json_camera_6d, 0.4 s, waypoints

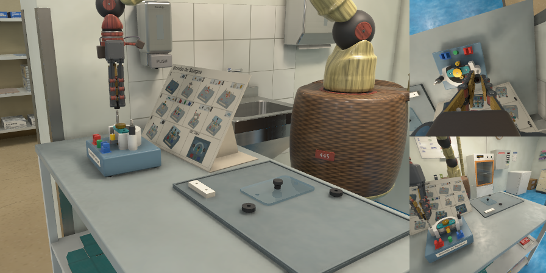R -271 -113 1182, 0 96 28, -35 -26 90, 15. Camera 401, 0 -96 -28
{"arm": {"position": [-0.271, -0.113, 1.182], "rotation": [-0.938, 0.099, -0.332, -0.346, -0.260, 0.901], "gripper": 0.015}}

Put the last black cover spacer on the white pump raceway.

{"arm": {"position": [-0.271, -0.101, 1.185], "rotation": [-0.938, 0.098, -0.332, -0.346, -0.260, 0.901], "gripper": 0.007}}
